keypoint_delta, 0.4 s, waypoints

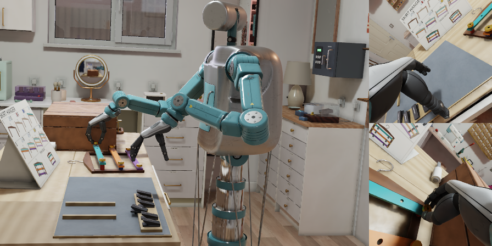R -382 463 2302, 0 100 0, -100 0 2, 17, tips 15 31 124, 24 62 125, 7 63 125. L -101 404 1764, 0 100 0, 99 0 16, 96, tips 15 12 123, 21 -106 124, 4 -106 125. Base. Camera 530, 1 15 99, 100 -5 0

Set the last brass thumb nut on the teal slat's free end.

R500504500485500500515500500t501511497i498495498m500492497 L500500500i502500500m502500500 B500500500
